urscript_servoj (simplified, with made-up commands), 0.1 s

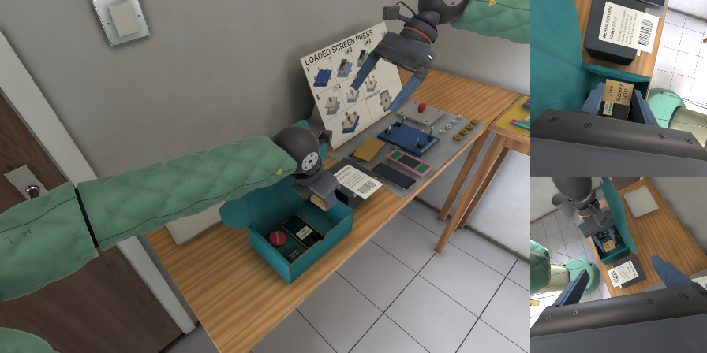R joints 120 63 -96 112 -46 71 -37, 661 -221 312, 3 64 -77, 100 -5 0, 110. L joints 115 33 -106 121 -75 53 5, 622 -63 118, 8 -42 -91, -98 -19 -1, 48. Torso joints 459. Base. Camera 247 251 639, 67 -30 -68, -48 -87 -9
right: servoj([2.1003, 1.0932, -1.6779, 1.9564, -0.8050, 1.2399, -0.6423])
right: rq_move(0)
left: servoj([2.0120, 0.5807, -1.8416, 2.1126, -1.3132, 0.9331, 0.0858])
left: rq_move(143)
set_torso([0.459])
set_base([0.000, 0.000, 0.0000])

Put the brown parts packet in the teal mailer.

right: servoj([2.0995, 1.0934, -1.6781, 1.9553, -0.8047, 1.2402, -0.6433])
left: servoj([1.9940, 0.5784, -1.8549, 2.1177, -1.3427, 0.9177, 0.0956])
left: rq_move(147)
set_base([0.000, 0.000, -0.0003])
